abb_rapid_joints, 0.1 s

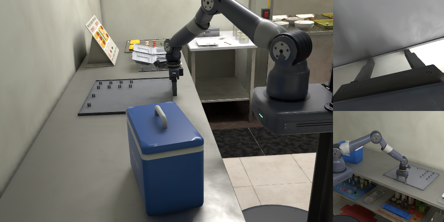R joints 50 73 52 0 56 -48, 441 -464 17, 0 0 -100, -4 -100 0, 80. Torso joints 582. Base. Camera 541 1224 629, -3 -92 -39, -100 5 -4
MoveAbsJ [50.5,72.6,51.6,-0.3,55.7,-48.2], vmax, fine, tool0;
g_MoveTo 80.3;
Set_torso [581.6];
Set_base [0.0,0.0,0.0];

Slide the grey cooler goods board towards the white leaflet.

MoveAbsJ [48.7,75.1,45.7,-0.1,58.8,-46.6], vmax, fine, tool0;
Set_base [0.0,-0.1,0.0];
